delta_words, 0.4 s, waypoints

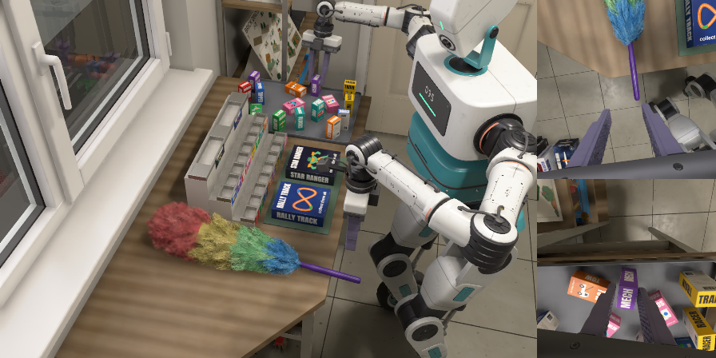R 163 1191 1830, -9 98 -19, 90 0 -43, 35. L 191 1058 960, 0 100 0, 25 0 97, 50. Base. Camera 1255, 0 67 74, 100 1 0

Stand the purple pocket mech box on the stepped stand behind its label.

R right 1 down 5 tipaway 0 close 4 L right 0 B500500500
